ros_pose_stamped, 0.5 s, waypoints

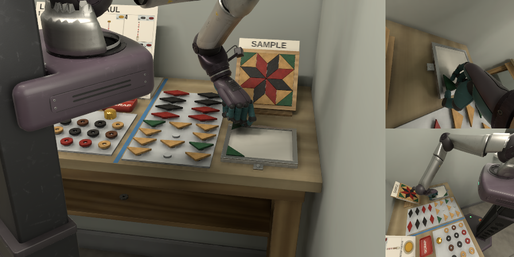R 523 63 18, -1 2 -100, 4 -100 -2, 16, tips 17 24 107, 17 68 108, 6 43 69, -10 41 62, -21 40 56. Base. Camera -315 -735 608, 57 68 -46, 76 -65 0
pose: {position: {x: 0.5234, y: 0.0635, z: 0.0179}, orientation: {x: -1.000, y: -0.019, z: 0.004, w: 0.010}}
gripper: {position: 0.0162}
thumb: {thumb_x: 0.0170, thumb_y: 0.0243, thumb_z: 0.1065}
index: {index_x: 0.0171, index_y: 0.0676, index_z: 0.1077}
middle: {middle_x: 0.0061, middle_y: 0.0434, middle_z: 0.0692}
ring: {ring_x: -0.0096, ring_y: 0.0411, ring_z: 0.0617}
little: {little_x: -0.0210, little_y: 0.0402, little_z: 0.0560}
base: {forward: 0.0000, left: 0.0000, turn_left: 0.000}

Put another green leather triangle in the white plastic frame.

pose: {position: {x: 0.5240, y: 0.0632, z: 0.0061}, orientation: {x: -0.999, y: -0.019, z: -0.001, w: 0.027}}
gripper: {position: 0.0138}
thumb: {thumb_x: 0.0168, thumb_y: 0.0254, thumb_z: 0.1057}
index: {index_x: 0.0171, index_y: 0.0650, index_z: 0.1067}
middle: {middle_x: 0.0061, middle_y: 0.0434, middle_z: 0.0700}
ring: {ring_x: -0.0097, ring_y: 0.0413, ring_z: 0.0615}
little: {little_x: -0.0206, little_y: 0.0402, little_z: 0.0566}
base: {forward: -0.0001, left: 0.0000, turn_left: 0.000}
